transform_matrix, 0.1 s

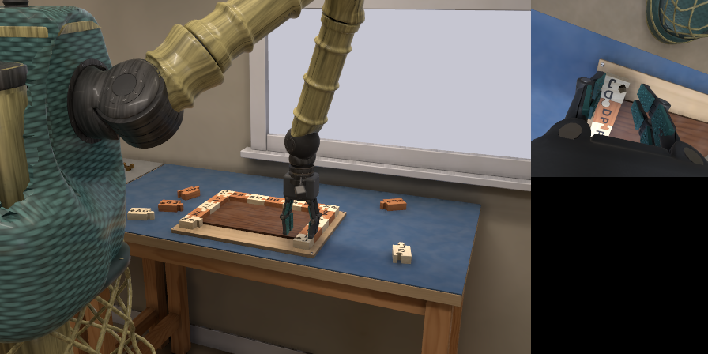R 495 -413 64, 0 1 -100, 7 100 1, 55. Base. Camera -841 -752 678, 90 29 -33, 30 -95 -1
matrix: -0.997 0.075 0.001 0.495 0.075 0.997 0.009 -0.413 0.000 0.009 -1.000 0.064; gripper: 0.055
base: 0.000 0.000 0.000

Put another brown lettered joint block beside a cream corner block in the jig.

matrix: -0.999 -0.038 -0.001 0.506 -0.038 0.999 0.010 -0.385 0.000 0.010 -1.000 0.080
